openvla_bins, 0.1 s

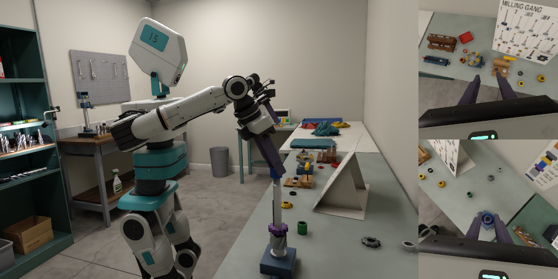R 192 81 776, 49 83 26, 23 17 -96, 33. L 371 -104 1509, 53 84 12, -9 19 -98, 48. Base. Camera 1325, -7 -98 -19

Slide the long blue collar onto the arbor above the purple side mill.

128 134 129 128 128 128 0 128 128 128 128 128 128 95 128 128 128
